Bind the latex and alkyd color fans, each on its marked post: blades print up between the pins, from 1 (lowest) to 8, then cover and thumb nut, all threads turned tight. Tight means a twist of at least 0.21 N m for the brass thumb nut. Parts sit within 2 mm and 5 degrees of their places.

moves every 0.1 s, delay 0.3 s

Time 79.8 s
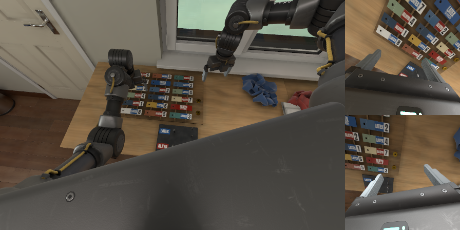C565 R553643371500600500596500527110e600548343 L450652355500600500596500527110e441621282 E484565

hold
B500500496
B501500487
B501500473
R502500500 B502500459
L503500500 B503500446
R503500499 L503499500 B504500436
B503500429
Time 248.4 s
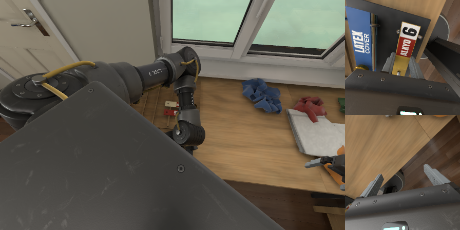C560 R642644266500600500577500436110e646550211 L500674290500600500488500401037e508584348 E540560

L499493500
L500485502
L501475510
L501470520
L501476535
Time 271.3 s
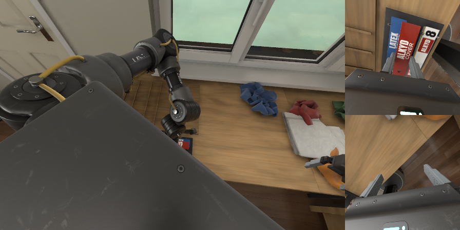C560 R642644266500600500577500436110e646550211 L500671303500600500489500401037e492579360 E540560

L499506494
hold
L500500500
hold
hold
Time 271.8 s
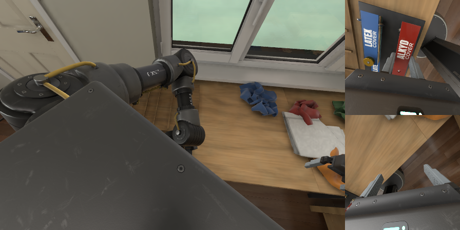C560 R642644266500600500577500436110e646550211 L499674290500600500489500401037e505587348 E540560

L500502500
L500505500
L500507500
L500508500
L500509501
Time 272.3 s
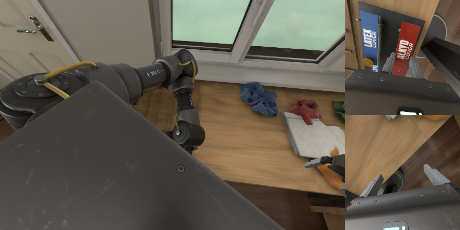C560 R642644266500600500577500436110e646550211 L499674290500600500489500401037e505587348 E540560

L499510500
L499508500
L500505500
hold
hold
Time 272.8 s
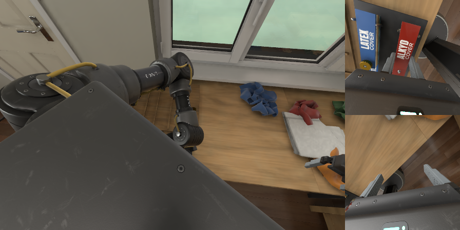C560 R642644266500600500577500436110e646550211 L500678290500600500489500401037e502590348 E540560

hold
L500500500500500500510
L500500500500500500509
hold
hold
L500496500
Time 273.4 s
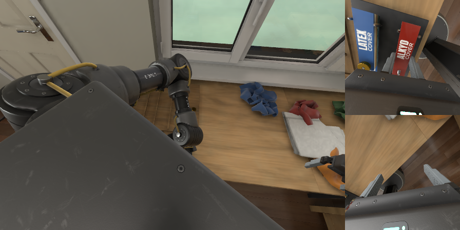C560 R642644266500600500577500436110e646550211 L500680290500600500489500401037e501591348 E540560

L500489500
L503482508
L508478521
L514481534
L517488543
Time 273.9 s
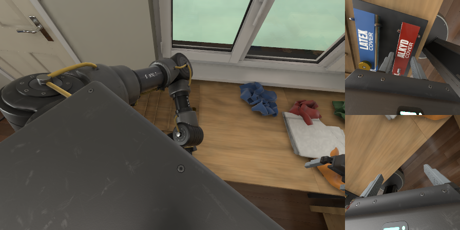C560 R642644266500600500577500436110e646550211 L500679290500600500489500401046e502590348 E540560

L519496547e467473528
L520499549e468477523
L522500550e471481518
L524502555e472485515
L525505559e479486511
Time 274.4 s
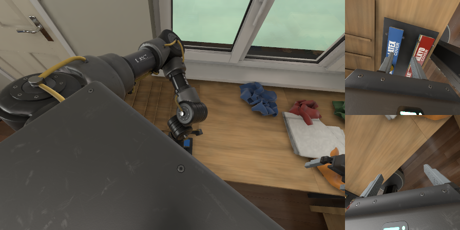C560 R642644266500600500577500436110e646550211 L507671307500600500489500401046e492576361 E540560

L525509561
L526512561
L525514559
L524514556
L522513552e513502495
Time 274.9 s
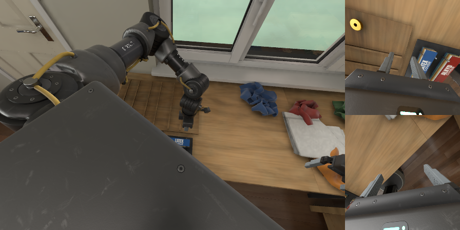C560 R642644266500600500577500436110e646550211 L518672333500600500489500401046e480568368 E540560

L518511542
L513507529
L507504515
hold
hold
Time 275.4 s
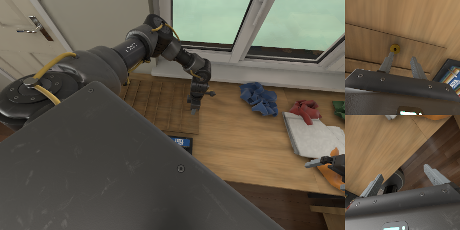C560 R642644266500600500577500436110e646550211 L531679364500600500489500401046e484570366 E540560

hold
hold
hold
L500507500
L500514499
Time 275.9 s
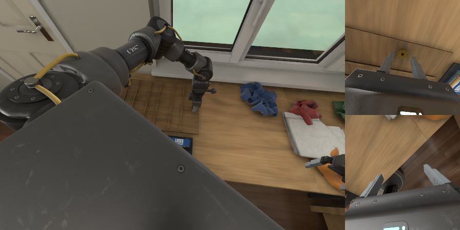C560 R642644266500600500577500436110e646550211 L533680368500600500489500401046e486571365 E540560

L500517499
L501514500
L500510500
L500505500
hold
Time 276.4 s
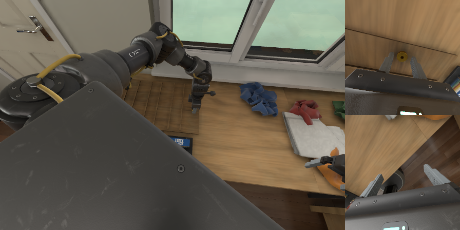C560 R642644266500600500577500436110e646550211 L533685367500600500489500401046e487574364 E540560

L500500500
L500500500500501500473
hold
L500500500500500500500
hold
hold
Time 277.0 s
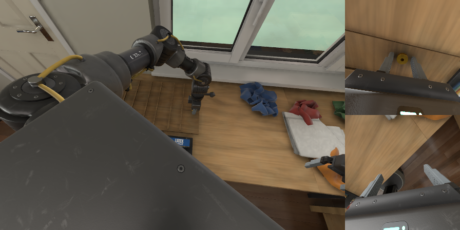C560 R642644266500600500577500436110e646550211 L533688367500600500489500401046e488576363 E540560

hold
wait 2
L500493500
L499484499
L498470497
L494460490e489470512
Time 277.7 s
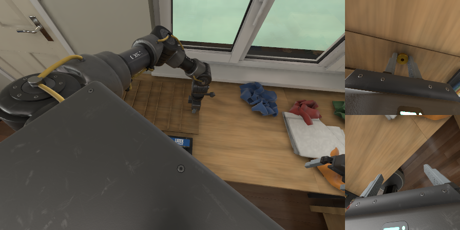C560 R642644266500600500577500436110e646550211 L533687367500600500489500401029e488576363 E540560

L485462475500501500500e482471513
L476472458e479480511
L469485447499501501500
L468493444499502501500
L467500442
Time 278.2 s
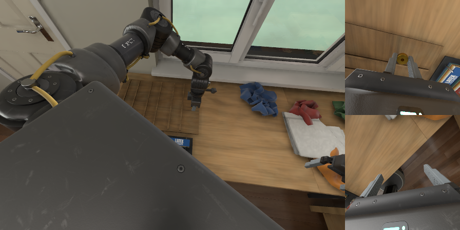C560 R642644266500600500577500436110e646549211 L528672360500600501488501401029e482565368 E540560

L467501442500502500500e500511498
L467500443e507511496
L468499444e513515493
L470500447499501501500e518519490
L472501451499502501500e524520487
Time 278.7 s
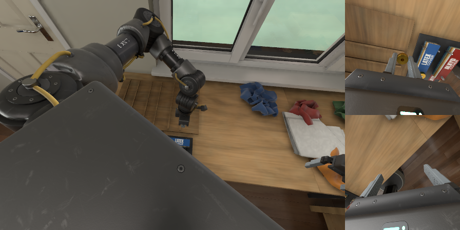C560 R642644266500600500577500436110e646549211 L512669331500600501485501401029e476566369 E540560

L474500455e529520483
L475500456500501500500e536522477
L476502457500501500500e542524470
L477504460e548522464
L484506472e540514468
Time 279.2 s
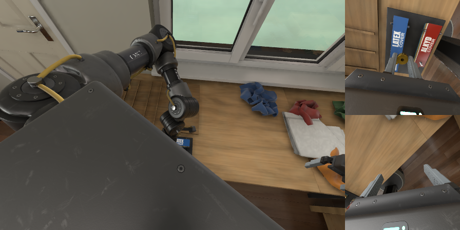C560 R642644266500600500577500436110e646550211 L498669306500600500483500401029e486576363 E540560

L491508484e523509480
L496506493
hold
hold
hold
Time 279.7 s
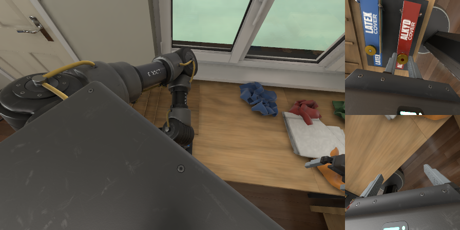C560 R642644266500600500577500436110e645550211 L489672291500600500483500402029e505585349 E540560

L501502500
L501504500
L500507501
L499507501
L499508500
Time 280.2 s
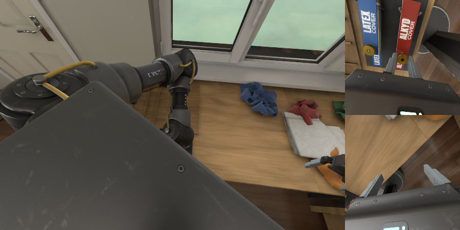C560 R642644266500600500577500436110e646550211 L489673291500600500483500402029e505586349 E540560

L500508500
hold
hold
L500500500
hold
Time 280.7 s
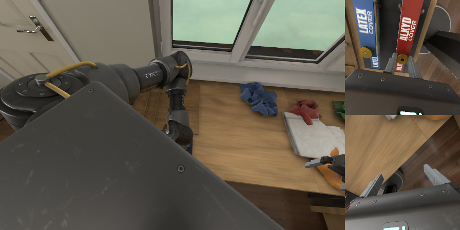C560 R642644266500600500577500436110e646550211 L489677291500600500483500402029e501589350 E540560

L500500500500504500500
L500500500500524500500
L500500500500545500500
L500500500500557500500
L500500500500560500500
L500500500500560500500e500500500
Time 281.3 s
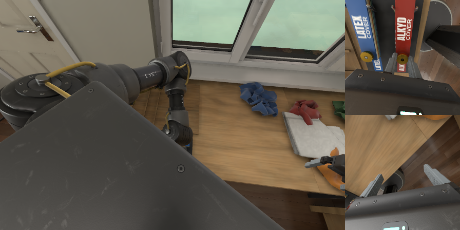C560 R642644266500600500577500436110e646550211 L489677291500600500462500408029e501589350 E540560

L500500500500560500500
L501500500500560500500
L501500500500560500500
L501500500500560500500e499501501
L501500500500561500500
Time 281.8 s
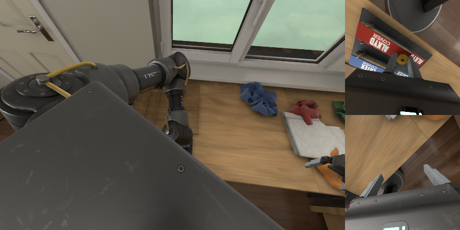C560 R642644266500600500577500436110e646550211 L489677291500600500401500488029e500590350 E540560

L501500500500560500500
L501500500500560500500e499500501
L501500500500560500500
L501500500500560500500
L501500500500560500500e499501501
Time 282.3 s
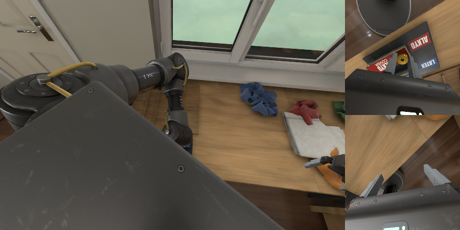C560 R642644266500600500577500436110e646550211 L489677291500600500442500582029e499591350 E540560

L501500500500560500500
L501500499500560500500
L501500499500560500500e499501500
L501500499500560500500
L501500499500560500500
